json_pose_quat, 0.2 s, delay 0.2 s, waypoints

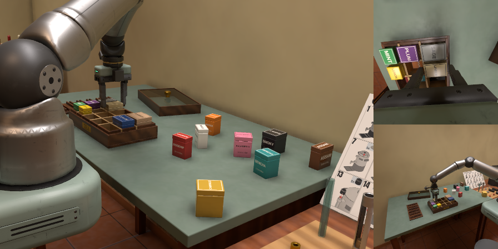R 433 512 74, 0 0 -100, 100 4 0, 62. Base. Camera -112 -650 411, 56 77 -31, 81 -58 4
{"arm": {"position": [0.433, 0.512, 0.074], "rotation": [0.001, 0.694, 0.720, 0.000], "gripper": 0.062}, "base": [0.000, 0.000, 0.000]}

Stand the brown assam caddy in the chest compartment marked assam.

{"arm": {"position": [0.455, 0.470, 0.104], "rotation": [0.001, 0.765, 0.644, 0.001], "gripper": 0.074}}
